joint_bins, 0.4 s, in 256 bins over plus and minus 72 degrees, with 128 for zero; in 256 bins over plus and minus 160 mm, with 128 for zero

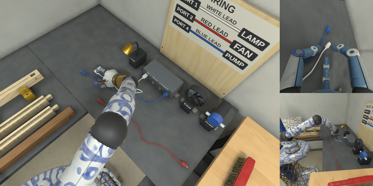R joints -7 63 23 76 -128 -45 121, 558 408 45, -10 82 -57, 83 38 41, 34, tips 0 -25 146, 22 13 147, -22 13 146. Torso joints 542. Base. Camera 340 -65 826, 34 29 -90, 71 -70 4

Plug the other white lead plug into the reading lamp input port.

126 129 127 126 128 128 129 44 128 131 127 122 125 125 133 126 126 128 128 128 128
